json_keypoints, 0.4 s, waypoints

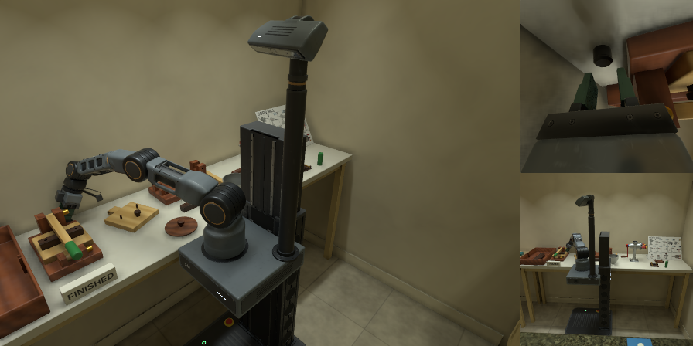R 376 -599 53, 47 -5 -88, 10 99 -1, 34. Base. Camera 573 642 745, -65 -62 -44, -69 72 2
{"arm": {"points": [319.0, -592.7, 158.5, 372.8, -626.0, 53.0, 378.4, -572.5, 52.7]}, "base": [0.0, 0.0, 0.000]}

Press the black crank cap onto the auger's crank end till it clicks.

{"arm": {"points": [317.8, -593.6, 125.2, 372.6, -626.9, 20.2, 378.2, -573.4, 20.0]}}
